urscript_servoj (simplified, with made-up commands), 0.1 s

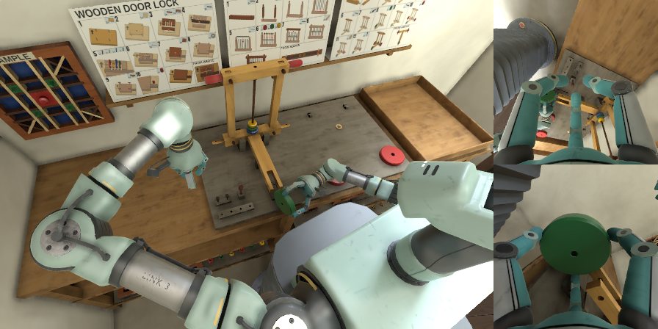R joints 14 35 -37 84 149 -81 -10, 368 -80 890, -10 99 -11, 92 13 37, 104, tips 0 -62 147, 51 29 147, -51 29 147. L joints 106 46 -92 107 142 -117 -34, 470 229 1165, 0 0 -100, 71 71 0, 28, tips 0 22 146, 19 -11 146, -19 -11 146. Torso joints 471. Base. Camera 69 275 1780, 49 -28 -83, -48 -88 2
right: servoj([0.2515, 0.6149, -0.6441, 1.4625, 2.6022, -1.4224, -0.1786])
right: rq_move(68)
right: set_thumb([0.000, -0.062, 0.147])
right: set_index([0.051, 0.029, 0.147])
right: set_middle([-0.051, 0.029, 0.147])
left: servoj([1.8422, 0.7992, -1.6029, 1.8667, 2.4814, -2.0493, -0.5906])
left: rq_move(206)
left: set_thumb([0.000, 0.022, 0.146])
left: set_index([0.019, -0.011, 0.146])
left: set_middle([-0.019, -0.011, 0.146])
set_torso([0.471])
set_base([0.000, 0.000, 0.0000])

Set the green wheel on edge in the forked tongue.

right: servoj([0.2598, 0.6128, -0.6396, 1.4415, 2.6245, -1.4410, -0.1834])
right: rq_move(94)
right: set_thumb([0.000, -0.046, 0.147])
right: set_index([0.027, 0.018, 0.145])
right: set_middle([-0.028, 0.018, 0.145])
left: set_index([0.018, -0.010, 0.146])
